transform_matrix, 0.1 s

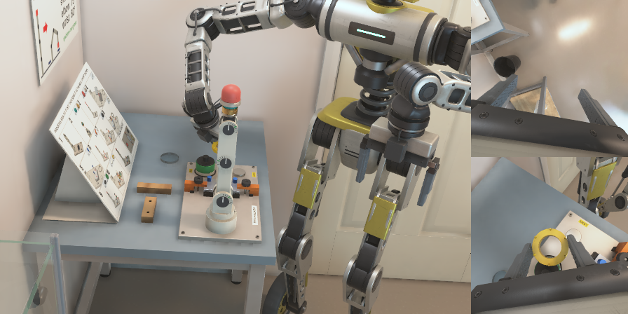R 224 -335 96, -55 7 -83, 12 99 0, 62. L 528 235 353, 0 0 -100, 0 100 0, 110. Base. Camera 1469 452 936, -74 -44 -51, -55 83 8
right matrix: -0.827 0.123 -0.549 0.224 0.102 0.992 0.068 -0.335 0.553 0.000 -0.833 0.096; gripper: 0.062
left matrix: -1.000 0.000 0.000 0.528 0.000 1.000 0.001 0.235 0.000 0.001 -1.000 0.353; gripper: 0.110
base: 0.000 0.000 0.000

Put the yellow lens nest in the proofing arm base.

right matrix: -0.826 0.071 -0.559 0.254 0.057 0.997 0.043 -0.299 0.560 0.003 -0.828 0.096; gripper: 0.050
left matrix: -1.000 0.000 0.000 0.528 0.000 1.000 0.000 0.235 0.000 0.000 -1.000 0.353
